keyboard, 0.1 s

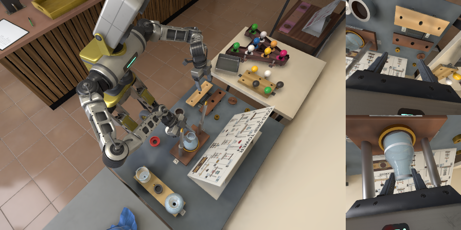R 71 887 374, 71 63 -33, 42 0 91, 43. L 154 806 646, 26 94 -21, 64 0 77, 80. Base. Camera 1729, -2 87 49, 100 2 0

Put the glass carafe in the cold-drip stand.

R> z15
